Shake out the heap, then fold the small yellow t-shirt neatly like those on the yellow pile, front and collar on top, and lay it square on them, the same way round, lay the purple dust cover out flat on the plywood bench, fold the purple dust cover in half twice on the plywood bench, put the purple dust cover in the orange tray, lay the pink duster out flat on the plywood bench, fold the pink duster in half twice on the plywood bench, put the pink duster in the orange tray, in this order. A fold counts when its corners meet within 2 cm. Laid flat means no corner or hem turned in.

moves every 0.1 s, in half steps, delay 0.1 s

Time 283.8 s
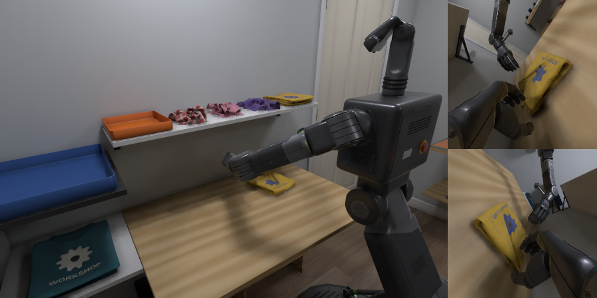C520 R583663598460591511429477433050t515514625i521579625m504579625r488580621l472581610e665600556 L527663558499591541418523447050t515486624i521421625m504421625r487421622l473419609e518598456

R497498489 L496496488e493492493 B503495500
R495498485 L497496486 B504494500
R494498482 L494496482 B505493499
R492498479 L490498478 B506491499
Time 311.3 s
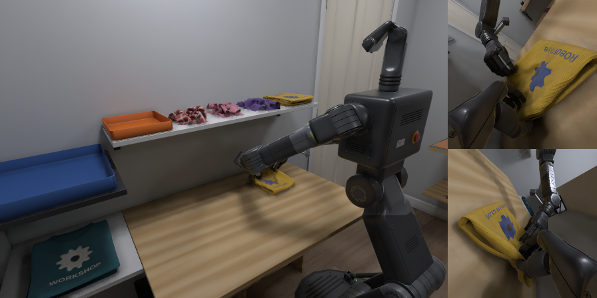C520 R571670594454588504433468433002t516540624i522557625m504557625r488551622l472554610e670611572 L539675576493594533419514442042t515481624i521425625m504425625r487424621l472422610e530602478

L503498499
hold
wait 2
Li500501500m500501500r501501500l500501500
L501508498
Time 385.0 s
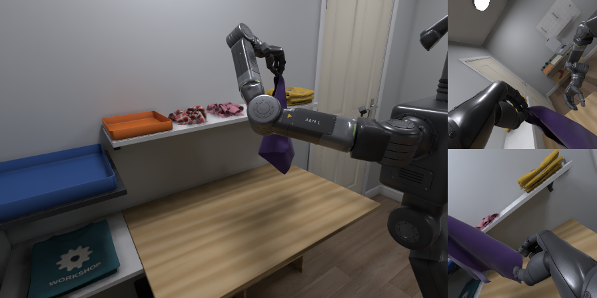C520 R598593511405526485485500599030t515524624i521569626m504570626r487570621l472572609e715612517 L553523506531586540419546463000t515458623i520443625m504446625r488449622l472447609e529547429

hold
hold
hold
hold
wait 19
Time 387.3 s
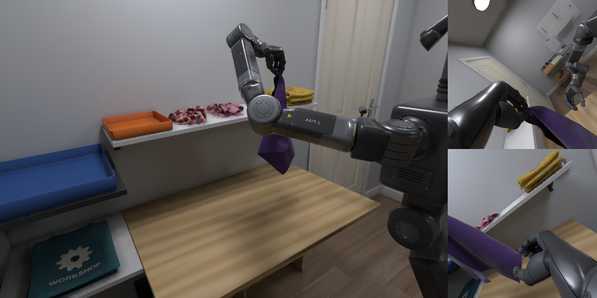C520 R598593511405526485485500599030t515524624i521569626m504570626r487570621l472572609e715612517 L553523506531586540419546463000t515458623i520443625m504446625r488449622l472447609e529547429

hold
hold
hold
hold
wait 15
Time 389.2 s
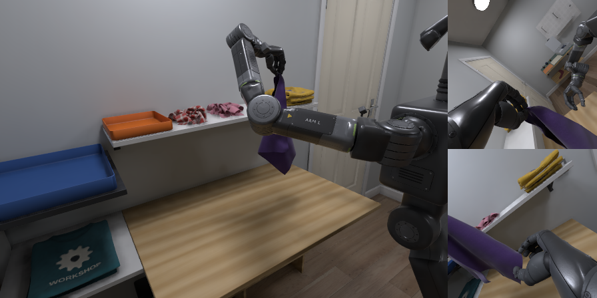C520 R598593511405526485485500599030t515524624i521569626m504570626r487570621l472572609e715612517 L553523506531586540419546463000t515458623i520443625m504446625r488449622l472447609e529547429

hold
hold
hold
hold
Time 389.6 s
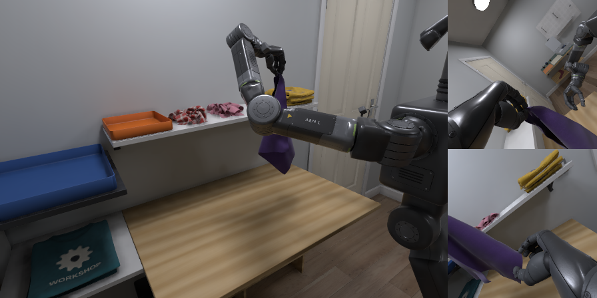C520 R598593511405526485485500599030t515524624i521569626m504570626r487570621l472572609e715612517 L553523506531586540419546463000t515458623i520443625m504446625r488449622l472447609e529547429

hold
hold
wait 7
R490500494
R475500487
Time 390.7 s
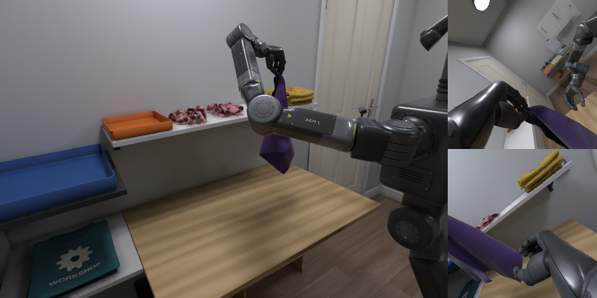C520 R597593511405526485485500599030t515524624i521569626m504570626r487570621l472572609e715612517 L553523506531586540419546463000t515458623i520443625m504446625r488449622l472447609e529547429

R457502478 L503498499
R448504473e434520493
R442504472e429518490
R442504472e431516486
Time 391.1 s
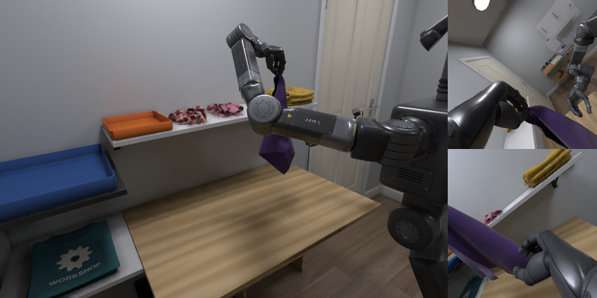C520 R588594507405526485484500599030t515524624i521569626m504570626r487570621l472572609e705616516 L553523506531586540419546463000t515458623i520443625m504446625r488449622l472447609e529547429

R443504470e432514484
R444504468e435514484
R445504471501500503500e437510480
R445504471e440508480
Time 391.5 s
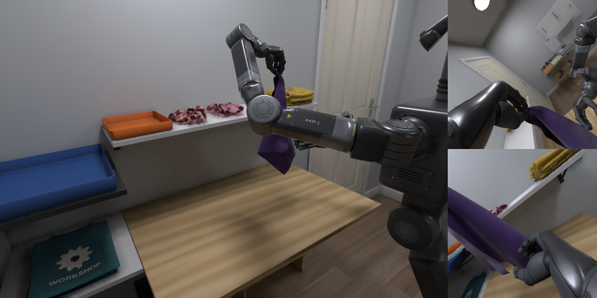C520 R576595501405526485484500599030t515524624i521569626m504570626r487570621l472572609e691619512 L553523506531586540419546463000t515458623i520443625m504446625r488449622l472447609e529547429

R445502471e441504478
R448502470e442502476
R458502477
R471502482
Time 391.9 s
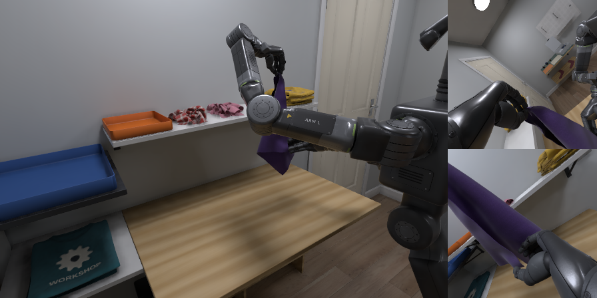C520 R564596495404525485484499599030t515524624i521569626m504570626r487570621l472572609e678620508 L553523506531586540419546463000t515458623i520443625m504446625r488449622l472447609e529547429

R487498490
hold
hold
hold
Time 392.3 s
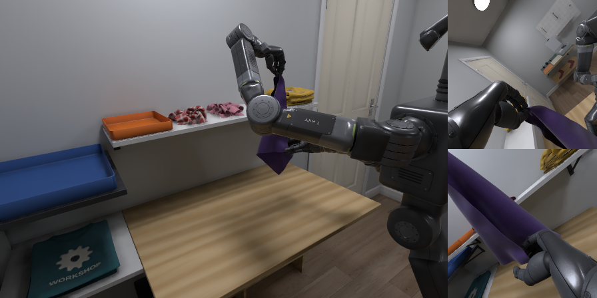C520 R561597493404525485484499599030t515524624i521569626m504570626r487570621l472572609e674620506 L553523506531586540419546463000t515458623i520443625m504446625r488449622l472447609e529547429

hold
hold
hold
R503498499
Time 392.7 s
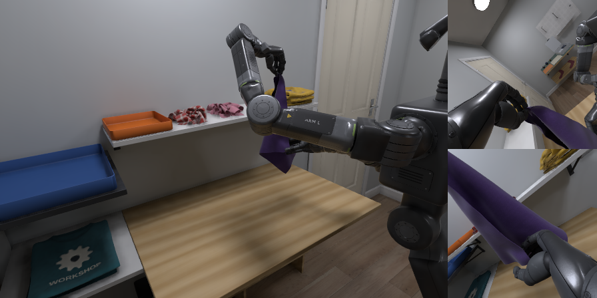C520 R561597493404525485484499599030t515524624i521569626m504570626r487570621l472572609e674620506 L553523506531586540419546463000t515458623i520443625m504446625r488449622l472447609e529547429

hold
hold
hold
hold
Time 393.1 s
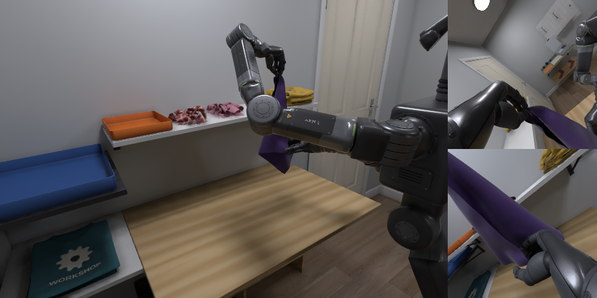C520 R561597493404525485484499599030t515524624i521569626m504570626r487570621l472572609e674620506 L553523506531586540419546463000t515458623i520443625m504446625r488449622l472447609e529547429

hold
hold
hold
hold
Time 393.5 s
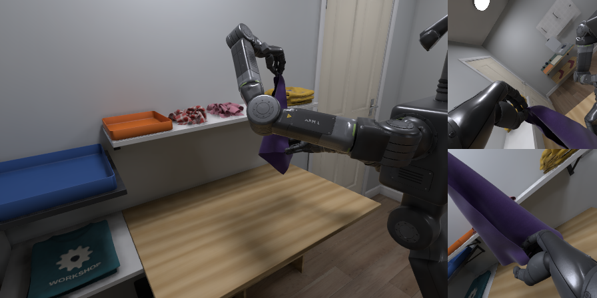C520 R561597493404525485484499599030t515524624i521569626m504570626r487570621l472572609e674620506 L553523506531586540419546463000t515458623i520443625m504446625r488449622l472447609e529547429

hold
hold
hold
hold
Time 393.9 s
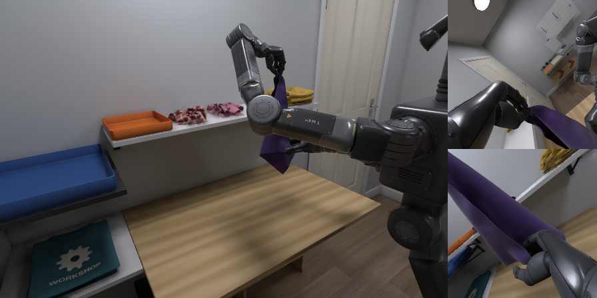C520 R561597493404525485484499599030t515524624i521569626m504570626r487570621l472572609e674620506 L553523506531586540419546463000t515458623i520443625m504446625r488449622l472447609e529547429

hold
hold
hold
hold
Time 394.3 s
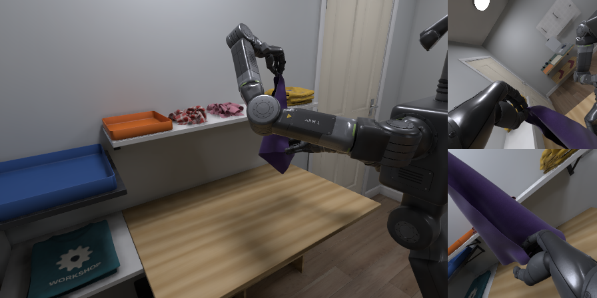C520 R561597493404525485484499599030t515524624i521569626m504570626r487570621l472572609e674620506 L553523506531586540419546463000t515458623i520443625m504446625r488449622l472447609e529547429

hold
hold
hold
hold
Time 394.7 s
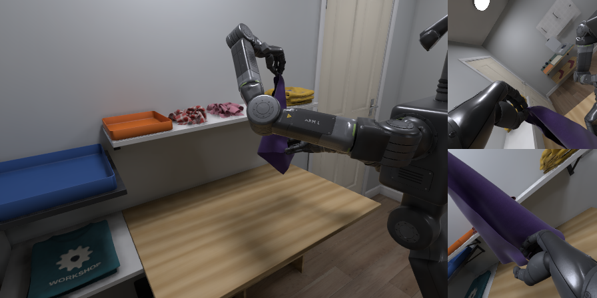C520 R561597493404525485484499599030t515524624i521569626m504570626r487570621l472572609e674620506 L553523506531586540419546463000t515458623i520443625m504446625r488449622l472447609e529547429

hold
hold
hold
hold
